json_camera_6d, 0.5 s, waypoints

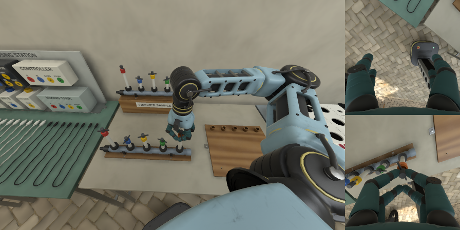R 28 76 452, -1 70 72, 93 28 -26, 7, tips 19 -12 130, 19 12 131, -19 6 128, -19 -6 128. L -463 235 217, 0 68 73, 87 -36 34, 112, tips 19 66 131, 19 -66 131, -19 -66 131, -19 66 131. Base. Head -29 47. Camera 1388, 0 -68 -73
{"right": {"position": [0.028, 0.076, 0.452], "rotation": [0.380, -0.661, 0.647, 0.925, 0.280, -0.257], "gripper": 0.007, "thumb": [0.019, -0.012, 0.130], "index": [0.019, 0.012, 0.131], "middle": [-0.019, 0.006, 0.128], "ring": [-0.019, -0.006, 0.128]}, "left": {"position": [-0.463, 0.235, 0.217], "rotation": [-0.491, -0.636, 0.596, 0.871, -0.357, 0.336], "gripper": 0.112, "thumb": [0.019, 0.066, 0.131], "index": [0.019, -0.066, 0.131], "middle": [-0.019, -0.066, 0.131], "ring": [-0.019, 0.066, 0.131]}, "base": [0.000, 0.000, 0.000], "head": [-0.513, 0.818]}

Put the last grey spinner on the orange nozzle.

{"right": {"position": [0.028, 0.078, 0.454], "rotation": [0.379, -0.661, 0.647, 0.925, 0.280, -0.256], "gripper": 0.000, "thumb": [0.019, -0.007, 0.128], "index": [0.019, 0.003, 0.127], "middle": [-0.019, 0.001, 0.126], "ring": [-0.019, -0.001, 0.126]}, "left": {"position": [-0.463, 0.235, 0.217], "rotation": [-0.491, -0.636, 0.595, 0.871, -0.357, 0.336], "gripper": 0.112, "thumb": [0.019, 0.066, 0.131], "index": [0.019, -0.066, 0.131], "middle": [-0.019, -0.066, 0.131], "ring": [-0.019, 0.066, 0.131]}, "base": [0.000, 0.000, 0.000], "head": [-0.511, 0.818]}
